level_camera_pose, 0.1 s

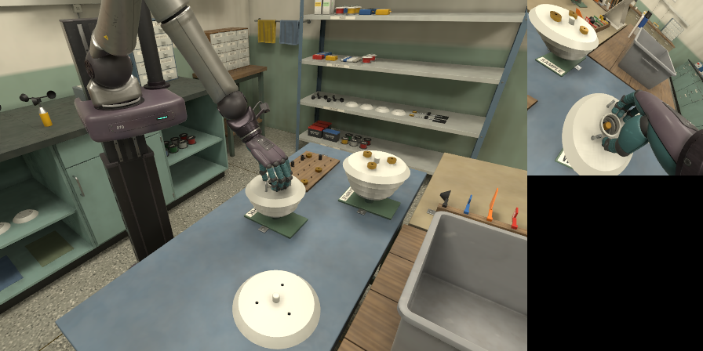R 20 438 700, 4 100 4, 80 0 -60, 49, tips 15 13 124, 20 78 126, 4 77 125, -13 72 121, -28 74 109. Base. Camera 577, -1 51 86, 100 3 0
R505609425504600504580500440049t500500500i500500500m500500500r500500500l500500500 B500500500

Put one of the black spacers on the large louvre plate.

R505609425504600504580500440052i500503499m500503500r500509500l500508500
